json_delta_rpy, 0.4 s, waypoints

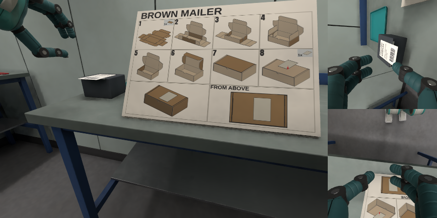R 359 -222 176, 0 2 -100, 1 100 2, 26, tips 0 -22 145, 12 21 147, -12 21 147. L 547 272 179, 86 -13 -50, -50 7 -87, 34, tips 0 26 146, 12 -25 147, -12 -25 147. Base. Head 4 22. Camera 196 5 153, 92 6 -38, 6 -100 0

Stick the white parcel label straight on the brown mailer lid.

{"right": {"position": {"x": 0.1, "y": 0.5, "z": 0.0}, "grip": 0.21, "thumb": {"thumb_x": 0.0, "thumb_y": 0.3, "thumb_z": 0.2}, "index": {"index_x": 0.0, "index_y": -0.1, "index_z": 0.1}, "middle": {"middle_x": 0.0, "middle_y": 0.4, "middle_z": 0.1}}, "left": {"position": {"x": 12.1, "y": 6.1, "z": -19.6}, "rotation": {"roll": -0.5, "pitch": -3.8, "yaw": -0.2}, "grip": 0.23, "thumb": {"thumb_x": 0.0, "thumb_y": -4.0, "thumb_z": -1.0}, "index": {"index_x": 0.0, "index_y": 2.5, "index_z": -0.5}, "middle": {"middle_x": 0.0, "middle_y": 3.0, "middle_z": -0.5}}, "base": {"forward": 0.0, "left": 0.1, "turn_left": 0.0}, "head": {"pan": -0.1, "tilt": -0.1}}
